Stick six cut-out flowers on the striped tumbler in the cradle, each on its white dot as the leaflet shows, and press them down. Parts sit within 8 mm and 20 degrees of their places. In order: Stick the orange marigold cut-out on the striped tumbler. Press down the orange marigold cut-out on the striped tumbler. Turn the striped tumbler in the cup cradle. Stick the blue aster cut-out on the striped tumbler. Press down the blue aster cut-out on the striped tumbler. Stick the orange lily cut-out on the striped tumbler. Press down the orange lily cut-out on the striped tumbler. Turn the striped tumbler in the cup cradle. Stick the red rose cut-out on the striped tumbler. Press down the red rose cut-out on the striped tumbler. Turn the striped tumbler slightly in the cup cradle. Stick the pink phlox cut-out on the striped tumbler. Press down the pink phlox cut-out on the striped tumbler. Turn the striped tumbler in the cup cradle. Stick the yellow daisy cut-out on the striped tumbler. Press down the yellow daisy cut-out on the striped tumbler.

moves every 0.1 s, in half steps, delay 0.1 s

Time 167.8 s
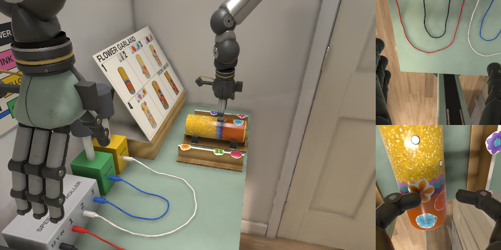C531 R529609454504599517524483595041t500470629i523600632m500528631r477599632e574488470 L458559322500600499525501597126t500576645i523426647m500426647r477426647e481459258

R501504504507500498500
R502508499
R503508497
hold
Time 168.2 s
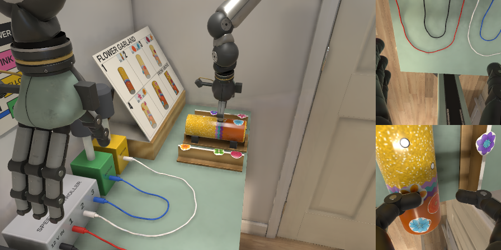C531 R529610456506597522524477594040t500471628i523600632m500528631r477599632e571489469 L458559322500600499525501597126t500576645i523426647m500426647r477426647e481459258

hold
Rt500498502
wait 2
R504488499t500497503
R502476499501504502500t500495503m500501500
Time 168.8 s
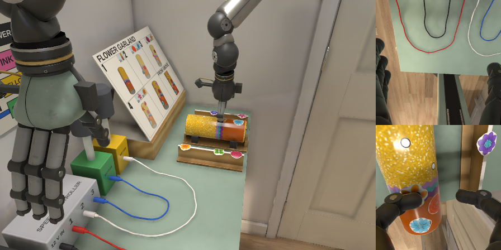C531 R529611456506597522524478595040t500471628i523600632m500528631r477599632e571489469 L458559321500600499525501597126t500576645i523426647m500426647r477426647e481459258

R501474498500528506500t500494503m500505502
R501480496499554512500t500492506m500508507
R501484496498568514500t500491510m500511511
R499484498498570514500t500490512m500507511
